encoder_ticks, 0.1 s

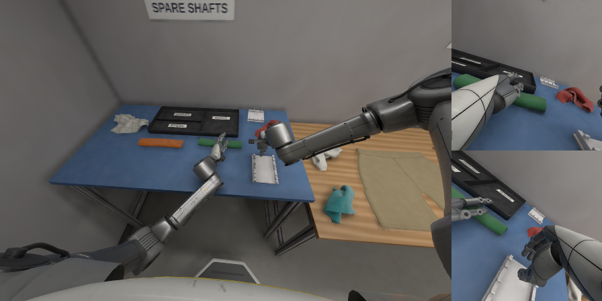R joints 90 49 -119 116 30 -56 118, 634 -121 83, 1 0 -100, 100 0 1, 26, tips 15 30 134, 25 72 135, 7 72 135, -12 72 132. L joints 14 10 -33 90 -18 -29 94, 681 19 18, 43 -71 -55, -90 -38 -21, 39, tips 31 -105 101, 29 -155 105, 5 -165 110, -18 -156 105. Torso joints 833. Base. Head 5 48. Camera 133 6 629, 66 6 -75, 9 -100 0
3077,2600,698,3372,2395,1408,3389,26,15,30,134,25,72,135,7,72,135,-12,72,132,2207,2158,1668,3073,1845,1720,3114,39,31,-105,101,29,-155,105,5,-165,110,-18,-156,105,833,0,0,2048,2105,2594

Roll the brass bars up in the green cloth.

3077,2600,698,3371,2395,1409,3388,26,15,29,134,25,72,135,7,72,135,-12,72,132,2209,2161,1666,3074,1858,1718,3116,39,31,-105,101,29,-154,106,5,-166,110,-22,-154,108,833,0,0,2048,2105,2594
